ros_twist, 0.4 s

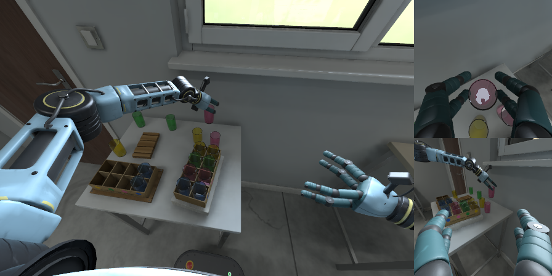R 371 -249 264, 57 79 -22, 81 -58 -2, 112, tips 19 -66 131, 19 66 131, -19 66 131, -19 -66 131. L 711 93 194, 62 -34 -71, -49 -87 0, 38, tips 19 27 131, 19 -27 131, -19 -31 132, -19 31 132. Base. Camera 131 11 629, 65 11 -75, 16 -99 0

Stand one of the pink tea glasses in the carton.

right_twist: {linear: {x: 0.000, y: 0.002, z: 0.001}, angular: {x: 0.00, y: 0.00, z: 0.00}}
right_gripper: {position: 0.112}
right_thumb: {thumb_x: 0.000, thumb_y: 0.000, thumb_z: 0.000}
right_index: {index_x: 0.000, index_y: 0.000, index_z: 0.000}
right_middle: {middle_x: 0.000, middle_y: 0.000, middle_z: 0.000}
right_ring: {ring_x: 0.000, ring_y: 0.000, ring_z: 0.000}
left_twist: {linear: {x: -0.166, y: 0.151, z: 0.021}, angular: {x: 0.00, y: -0.01, z: -0.14}}
left_gripper: {position: 0.042}
left_thumb: {thumb_x: 0.000, thumb_y: 0.005, thumb_z: 0.000}
left_index: {index_x: 0.000, index_y: -0.004, index_z: 0.000}
left_middle: {middle_x: 0.000, middle_y: 0.001, middle_z: -0.003}
left_ring: {ring_x: 0.000, ring_y: -0.004, ring_z: -0.003}
cmd_vel: {linear: {x: 0.000, y: 0.000}, angular: {z: 0.000}}
